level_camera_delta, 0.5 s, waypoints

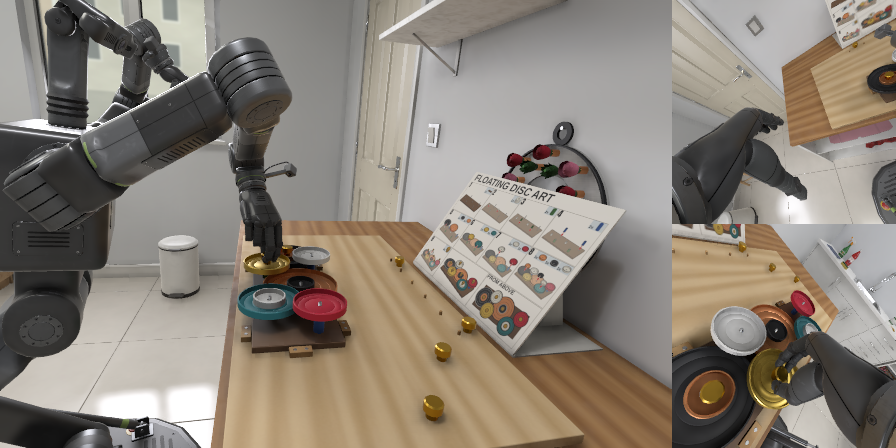R -130 289 740, -1 100 0, 51 0 -86, 18, tips 16 29 124, 24 63 126, 6 62 126, -10 43 56, -22 42 51. L -413 24 1062, 0 100 0, -89 0 -46, 96, tips 15 12 123, 21 -106 124, 4 -106 125, -13 -107 122, -28 -104 102. Base. Camera 372, 2 27 96, 100 -7 0

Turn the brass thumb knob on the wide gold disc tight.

R500497500501414500508t500495500i500505500m500506500r500499500l501500501 L500500500 B500500500
